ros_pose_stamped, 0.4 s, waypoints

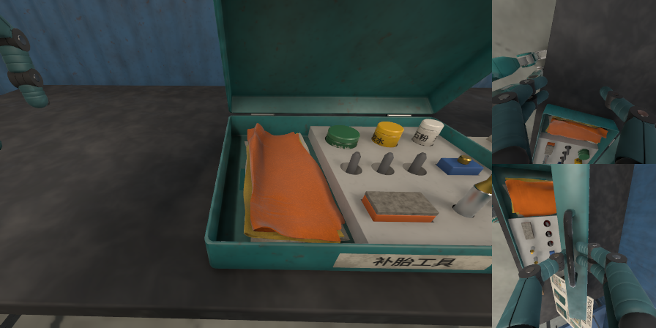R 352 -317 345, 32 -16 -93, 83 -42 36, 5, tips 0 -11 145, 12 10 147, -12 10 147. L 433 79 162, -1 0 -100, 98 -20 -1, 79, tips 0 49 145, 12 -48 147, -12 -47 147. Base. Head -26 37. Camera 186 -38 235, 72 -35 -61, -43 -90 0
right_pose: {position: {x: 0.3520, y: -0.3170, z: 0.3446}, orientation: {x: 0.836, y: 0.517, z: 0.098, w: 0.155}}
right_gripper: {position: 0.0045}
right_thumb: {thumb_x: 0.0000, thumb_y: -0.0115, thumb_z: 0.1454}
right_index: {index_x: 0.0115, index_y: 0.0101, index_z: 0.1470}
right_middle: {middle_x: -0.0115, middle_y: 0.0102, middle_z: 0.1470}
left_pose: {position: {x: 0.4335, y: 0.0794, z: 0.1622}, orientation: {x: -0.775, y: -0.632, z: 0.003, w: 0.000}}
left_gripper: {position: 0.0792}
left_thumb: {thumb_x: 0.0000, thumb_y: 0.0486, thumb_z: 0.1452}
left_index: {index_x: 0.0115, index_y: -0.0478, index_z: 0.1468}
left_middle: {middle_x: -0.0115, middle_y: -0.0475, middle_z: 0.1466}
base: {forward: 0.0000, left: 0.0000, turn_left: 0.000}
head: {pan: -0.449, tilt: 0.650}

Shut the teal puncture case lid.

right_pose: {position: {x: 0.3544, y: -0.3182, z: 0.3445}, orientation: {x: 0.836, y: 0.517, z: 0.097, w: 0.154}}
right_gripper: {position: 0.0028}
right_index: {index_x: 0.0115, index_y: 0.0100, index_z: 0.1471}
right_middle: {middle_x: -0.0115, middle_y: 0.0101, middle_z: 0.1470}
left_pose: {position: {x: 0.4333, y: 0.0793, z: 0.1625}, orientation: {x: -0.775, y: -0.632, z: 0.003, w: 0.000}}
left_gripper: {position: 0.0794}
left_thumb: {thumb_x: 0.0000, thumb_y: 0.0489, thumb_z: 0.1452}
left_index: {index_x: 0.0115, index_y: -0.0481, index_z: 0.1468}
left_middle: {middle_x: -0.0115, middle_y: -0.0476, middle_z: 0.1465}
base: {forward: -0.0011, left: 0.0009, turn_left: 0.000}
